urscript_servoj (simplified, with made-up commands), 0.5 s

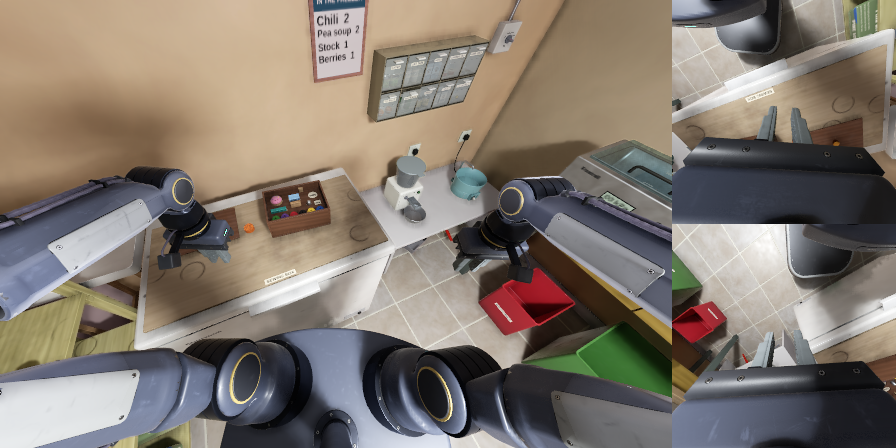R joints -11 -11 -12 121 -24 70 7, 289 -291 263, 0 0 -100, 0 100 0, 27. L joints -1 -10 -3 121 -22 70 5, 291 287 263, 0 0 -100, 1 100 0, 20. Torso joints 581. Base. Head 2 53. Camera 43 1 737, 60 2 -80, 4 -100 0
right: servoj([-0.1853, -0.1909, -0.2099, 2.1164, -0.4121, 1.2289, 0.1222])
right: rq_move(192)
left: servoj([-0.0157, -0.1763, -0.0599, 2.1124, -0.3823, 1.2166, 0.0876])
left: rq_move(208)
set_torso([0.581])
set_base([0.000, 0.000, 0.0000])
set_head([0.0358, 0.9261])

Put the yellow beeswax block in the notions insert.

right: servoj([-0.1858, -0.1895, -0.2088, 2.1158, -0.4128, 1.2298, 0.1241])
left: servoj([-0.0152, -0.1764, -0.0611, 2.1123, -0.3815, 1.2156, 0.0858])
set_base([-0.002, 0.001, -0.1468])
